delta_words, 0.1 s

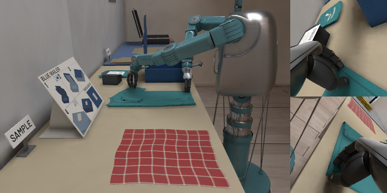R 258 488 1470, 0 100 0, -22 0 -97, 22, tips 15 27 124, 21 64 125, 4 65 125. L -91 488 1577, -1 100 0, 53 0 -85, 24, tips 15 -27 124, 21 -65 125, 4 -66 125. Base. Camera 503, -1 34 94, 100 2 0

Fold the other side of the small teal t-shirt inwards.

R down 3 away 1 tipaway 0 open 4t500500500i500504501m501503501 L right 1 down 4 near 1 tipaway 0 open 1t500499500i500496501m500499500 B500500500
